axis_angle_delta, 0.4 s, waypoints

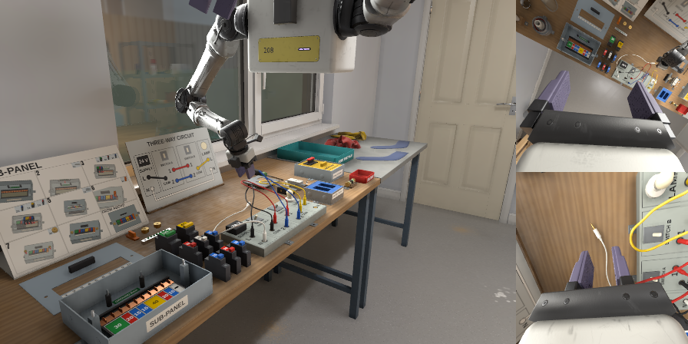R 49 -188 949, -38 1 -92, 1 100 0, 32. L 468 40 1447, 12 -43 -89, -96 -27 0, 94. Base. Camera 1057 553 1336, -79 -54 -29, -56 83 0

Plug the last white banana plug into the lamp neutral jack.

right position: 2.6 -4.4 -6.0; rotation: -0.02 0.95 0.30 17.6
left position: 0.0 0.0 0.0
base: 0.0 0.0 0.0
